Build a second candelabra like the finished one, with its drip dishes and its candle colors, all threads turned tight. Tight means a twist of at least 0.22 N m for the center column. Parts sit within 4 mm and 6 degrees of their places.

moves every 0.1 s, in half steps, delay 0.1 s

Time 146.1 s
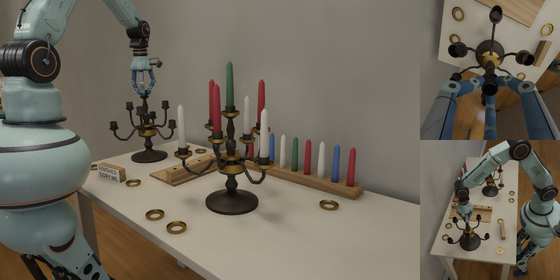C516 R428540596500600500414500449022t500481646i517509646m484510646e398427531

R500500500500600500500
R499500498500604500500
R499500498500604500500
R500500500500604500500
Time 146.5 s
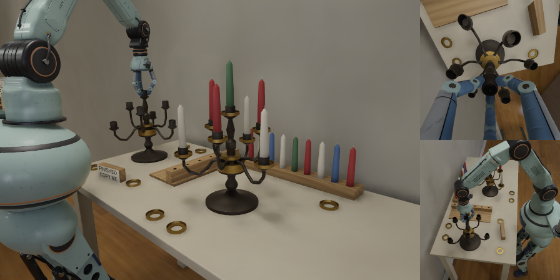C516 R428540596500600500402500520022t500481646i516510646m484510646e398427531

R500500500500604500500
R499500498500606500500
R499500498500596500500
R499498498500580500500
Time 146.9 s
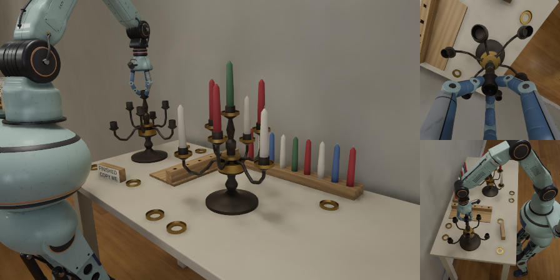C516 R428540596500600500444500583022t500481646i516510646m484510646e398428531

R499498498500568500500
R499500498502564499500
R499500498502562499500
R499498498500564500500
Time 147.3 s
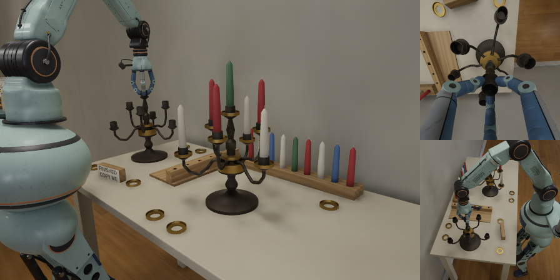C516 R428540596501600500493500600022t500481646i516510646m484510646e398427531

R499500498501564502500
R499500498501564502500i473486482
R499498498500564500500
R500500500500564500500
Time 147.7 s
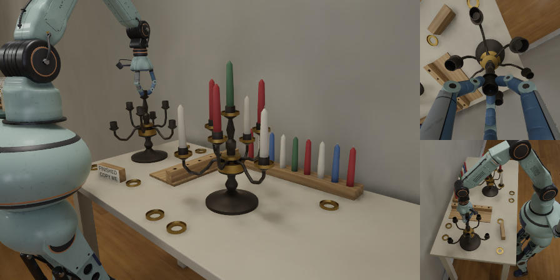C516 R428540595500600500539500592022t500481646i517510646m485511646e398428531

R498500501500564500500
R498498501500564500500i472488482
R498500501502556499500
R500500500502538499500i469490482m523478482
